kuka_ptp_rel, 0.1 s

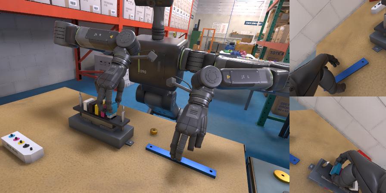R joints 113 13 -90 106 65 -92 94, 488 42 918, 0 0 -100, 100 -2 0, 30, tips 16 25 124, 25 66 124, 5 73 125, -10 41 58, -21 40 53. L joints 107 73 -98 128 58 -66 61, 476 281 845, 2 0 -100, -100 2 -2, 62, tips 15 -8 124, 24 -85 125, 6 -85 125, -10 -40 66, -21 -39 59. Torso joints 174. Base. Camera 884 333 1161, -84 -38 -38, -44 89 9

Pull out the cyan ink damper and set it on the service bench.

R: GRIP(14.8)
R: SET_thumb({thumb_x -1.0, thumb_y -4.7, thumb_z 2.0})
R: SET_index({index_x 0.0, index_y 3.0, index_z 1.1})
R: SET_middle({middle_x 0.1, middle_y 1.4, middle_z 0.5})
R: SET_ring({ring_x -0.4, ring_y 0.8, ring_z -1.4})
L: GRIP(62.1)
